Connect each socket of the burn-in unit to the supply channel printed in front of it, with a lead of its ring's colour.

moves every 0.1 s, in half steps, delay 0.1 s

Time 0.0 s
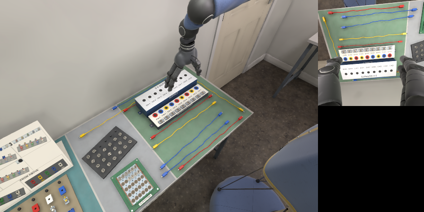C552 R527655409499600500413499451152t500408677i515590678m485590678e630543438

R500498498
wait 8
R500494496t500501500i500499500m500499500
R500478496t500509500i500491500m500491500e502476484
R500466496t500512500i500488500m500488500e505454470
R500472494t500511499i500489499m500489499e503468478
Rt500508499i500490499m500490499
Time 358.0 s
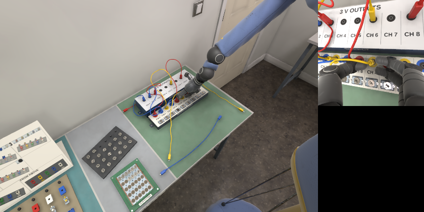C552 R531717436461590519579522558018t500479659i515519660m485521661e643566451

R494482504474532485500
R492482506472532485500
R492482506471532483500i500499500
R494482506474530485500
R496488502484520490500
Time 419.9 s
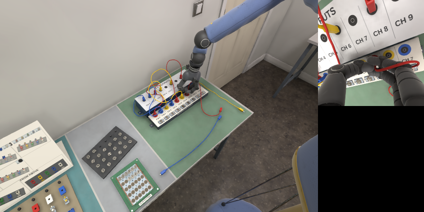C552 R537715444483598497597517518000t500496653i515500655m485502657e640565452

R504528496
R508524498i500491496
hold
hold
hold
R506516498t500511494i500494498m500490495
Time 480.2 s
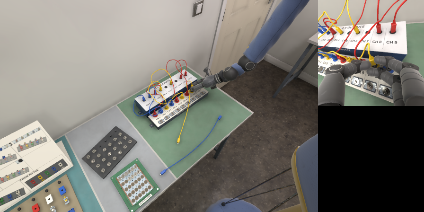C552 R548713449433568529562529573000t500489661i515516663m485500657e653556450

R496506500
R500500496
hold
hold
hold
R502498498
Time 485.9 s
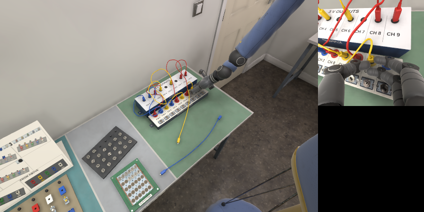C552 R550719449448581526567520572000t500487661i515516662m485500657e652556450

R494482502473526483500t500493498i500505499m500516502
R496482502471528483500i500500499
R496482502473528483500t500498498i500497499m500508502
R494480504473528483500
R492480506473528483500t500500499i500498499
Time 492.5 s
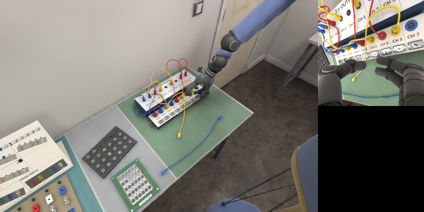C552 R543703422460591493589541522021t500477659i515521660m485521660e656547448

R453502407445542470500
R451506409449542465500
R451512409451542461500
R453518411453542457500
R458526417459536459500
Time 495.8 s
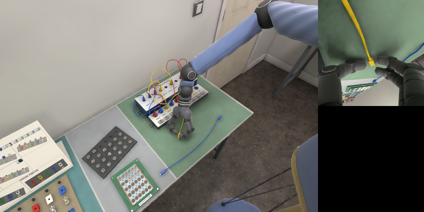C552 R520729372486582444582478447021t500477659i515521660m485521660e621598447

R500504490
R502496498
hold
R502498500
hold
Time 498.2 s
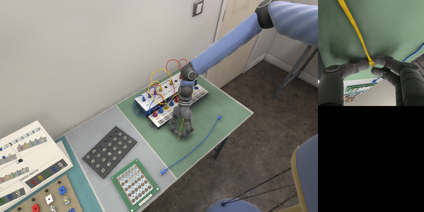C552 R521728372486582445582478447005t500485659i515514661m485511660e621598447

Rt500507495i500493496m500495497
Rt500515490i500487493m500490493
Rt500517489i500485492m500488492
Rt500514491i500486493m500494496
Rt500510494i500487494m500500501
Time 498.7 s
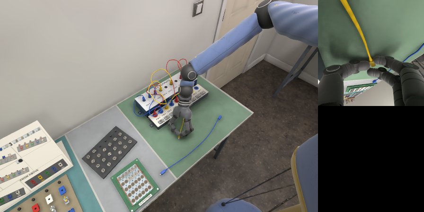C552 R521729372486582445582478447000t500487658i515515661m485500654e621598447

Rt500508495i500488494m500502502
hold
Rt500508495
R502494498
R502470498
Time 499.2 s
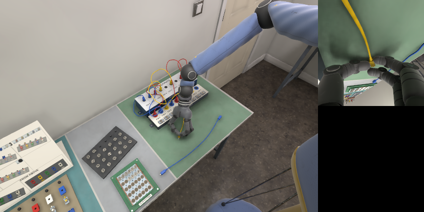C552 R521728372486582445582478447000t500487658i515515661m485502656e621598447

R500440498t500509495i500487494
R500412500
R500390504504500500500t500510495i500486494m500499500
R496376512514498500500i500486493
R493374522526496497500t500512493i500484492m500497499
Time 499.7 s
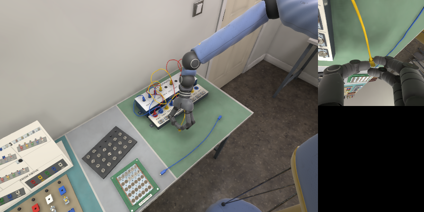C552 R521707373485584447582480446000t500487659i515515661m485502656e626588449

R487388542542494493500t500514491i500482490m500496498
R482410557552494490500t500515490i500480489m500495497
R480436561552494490500t500517488i500479487m500494496
R480458559546494491500t500519486i500477486m500493495
R482470555540494491500e430508494
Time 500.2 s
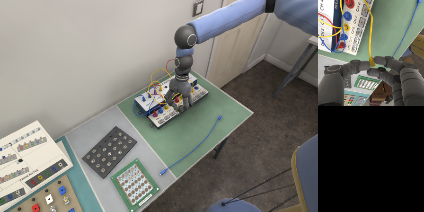C552 R517683388491598483583498445000t500488659i515515662m485500656e620582451

R487480540530496491500t500520486i500475485m500492495e440488498
R491488524520498495500e456476499
R494492516516498496500e464470501
R494492516514498496500t500518488i500476486m500494496e466468501
R494492516514498498500t500514491i500479489m500496498e472468501
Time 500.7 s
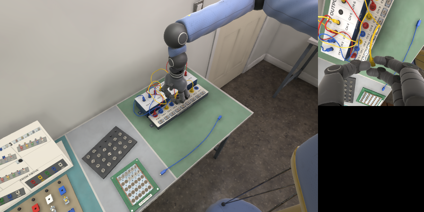C552 R514680398497600504585505447000t500488659i515515662m485499656e606578450

R496494516512498498500t500511493i500482490m500499499e472464499
R496494516512500498500t500509494i500483491m500501500e470466497
R496492516512500498500e472470497
R496492516512498498500e470470495
R495492518512498498500e470468495
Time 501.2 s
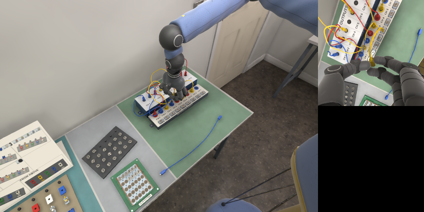C552 R512679403499599515586509449000t500487660i515515662m485501657e598568450

R495494520514498496500
R493496526518498495500e452460489
R491496530522498495500t500511493i500483490m500498499e438442484
R489494534524498495500e431440480
R489496534522498493500t500513492i500481489m500496498e437454480
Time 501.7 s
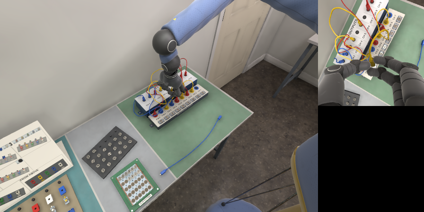C552 R510678412502595531587513453000t500487660i515515662m485501656e586557448

R491496536522498493500t500512492m500497498e433460474
R489500542528498493500t500514491i500480488m500496497e415454464
R486506552536496491500t500516490i500479487m500495497e390454449
R482510557540496489500t500518487i500476485m500493495e374460436
R482526559540496487500t500520486i500475484m500491494e366486424
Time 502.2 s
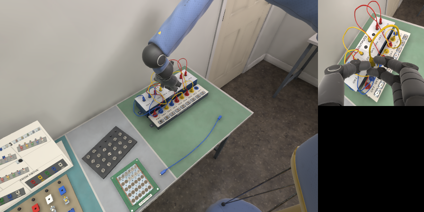C552 R506679425508583555589519459000t500488660i515515662m485500656e564544439

R482544561540496487500e363516416
R489560550530498491500i500474483e396544433
R497568532t500521486
R504562516504500500500
R506548506
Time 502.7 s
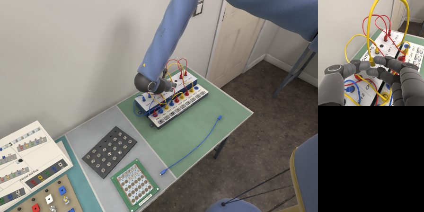C552 R503693440513567573591521465000t500488660i515515662m485499656e537547422

R502528500
R500510496t500519487i500474484m500492495
Rt500516490i500477486m500495497
Rt500512492i500479488m500497498
Rt500510494i500482490m500500499
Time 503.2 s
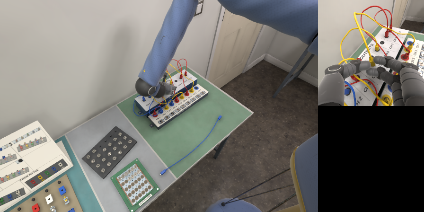C552 R502699440513567573591521465000t500488660i515515662m485499657e535553421

hold
hold
hold
hold
R502498512
R505502528
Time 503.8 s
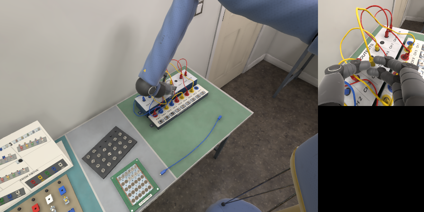C552 R503699440513567573591521465000t500488660i515515662m485500657e535553421

R507506538
R507510538t500512492i500485493
R505514532t500513491i500484492m500498498
R505516526t500515490i500482491m500496498
R504516516t500516489i500480490m500495497e516528514
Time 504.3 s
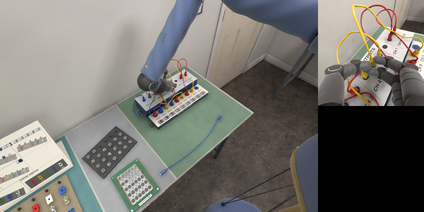C552 R503702450513567573591521465000t500488660i515515663m485500657e539555425

R504514508t500518487i500478488m500493496e516530514
R504508502t500520485i500477487m500492494e508520508
Rt500522483i500475485m500490493
hold
R502498496
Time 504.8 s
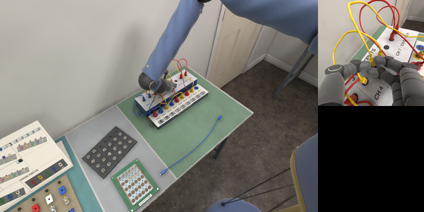C552 R504705453512567573591521465000t500488660i515515663m485499657e542558427

hold
R502498498
R502500498
hold
hold
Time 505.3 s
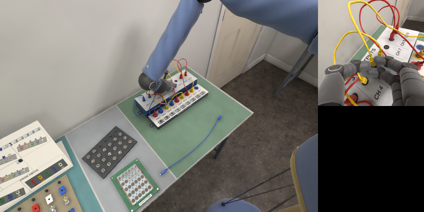C552 R504705452512567573591521465000t500488660i515515663m485499657e542559427

hold
R502500496
hold
R502500494
hold
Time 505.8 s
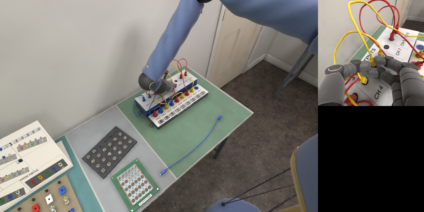C552 R504705452512567573591521465000t500488660i515515663m485499657e542559427

R500500494
R500500492
R502498492498500500500
R502496494494500498500
R502498494492500496500
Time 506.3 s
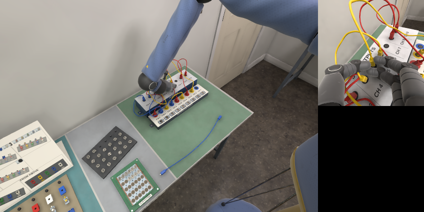C552 R504706451513568572591520465000t500488660i515515663m485499657e542559427

R502498492492500496500
R502498492492500498500
R502498492494500498500
R502496494496500498500
hold
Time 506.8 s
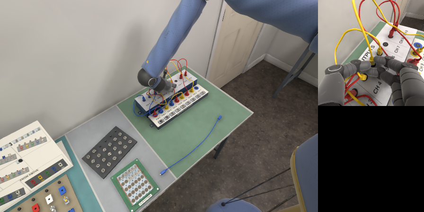C552 R503706450514572568592516464000t500488660i515515663m485499657e545557429

hold
hold
R502498496
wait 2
R502500496
R502502496e508520506
R502504496e514526512
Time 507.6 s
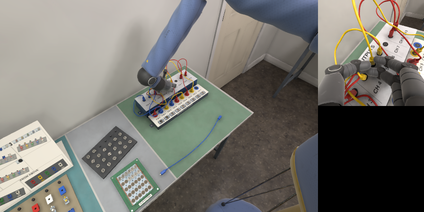C552 R504706450515572567592516463000t500488660i515515663m485499657e545557429

R504504498e512524508
R502504498e504516504
Re500512500
R502502496
hold
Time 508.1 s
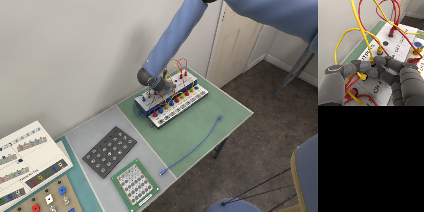C552 R503707450515573567592516463000t500488660i515515663m485499657e548561431

hold
R502504498
R502506498
R502508498
R504510498498500500500
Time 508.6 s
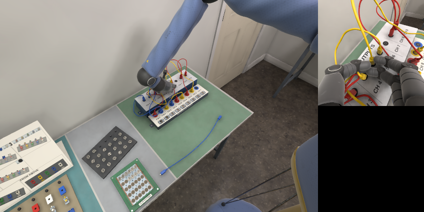C552 R503707450515572567592516463000t500488660i515515663m485499657e548561431

R504512498492500500500e522514513
R504512498486500502500e545514527
R506506500482500505500e559506534
R506500500482498505500e557504528
R504500498
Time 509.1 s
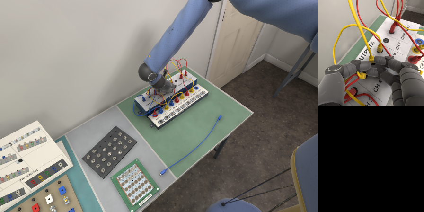C552 R503708450513578561591514462000t500488660i515515663m485499657e556562435

R504500498496500500500
R502500496
hold
hold
Rt500521484i500478487m500492494
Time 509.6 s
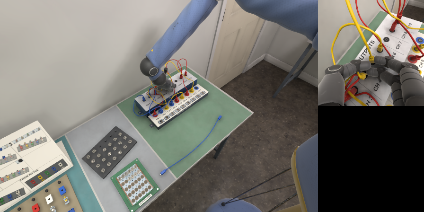C552 R503708450512581557591513462000t500488660i515515663m485499657e560561438

R504498498t500514489i500482490m500499497
Rt500501496i500495495m500511501
R504496498498500500500t500492500i500503497m500519503
R504490500484504504500t500491500i500504498m500517504e555508526
R504484502470506511500t500492500i500505499m500511503e603512545
R508482506462508513500i500503500m500505501e611506543
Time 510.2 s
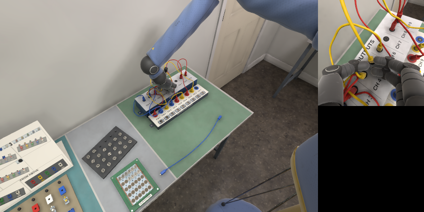C552 R503708450512584552591512460010t500483659i515516660m485514659e565562440

R504480508460508515500t500499499i500501500
R500482506460508515500t500501500
R500482504460506515500
R500480506460506515500
R502482506464508513500
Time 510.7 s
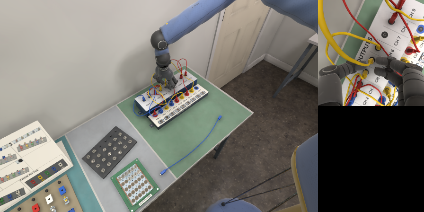C552 R504705451503598519586507450017t500479659i515519660m485519660e592561449

R502488504478506509500
hold
R500494496498500502500
hold
R502496498t500505500i500496500m500496500
